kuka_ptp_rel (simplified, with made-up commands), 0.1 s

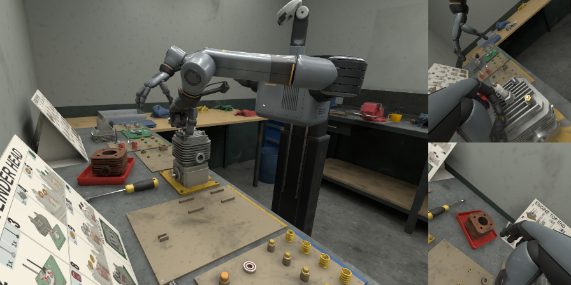R joints 91 109 -89 133 75 -58 57, 526 -330 232, -2 0 -100, 99 -10 -2, 96, tips 17 -21 118, 30 113 120, 6 114 121, -19 114 117. L joints 84 45 -68 86 117 -66 -43, 581 -22 180, 0 0 -100, 13 99 0, 0, tips 17 -35 107, 25 -56 109, 6 -45 64, -13 -42 57. Torso joints 665. Base. Camera 977 584 379, -62 -73 -29, -77 64 4

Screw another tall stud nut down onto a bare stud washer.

R: PTP_REL {A1 -0.02, A2 -0.05, A3 -0.02, A4 -0.09, A5 0.01, A6 0.04, A7 -0.04}
L: PTP_REL {A1 -0.01, A2 -0.15, A3 0.04, A4 -0.24, A5 0.13, A6 -0.17, A7 -0.18}
L: GRIP(0.2)
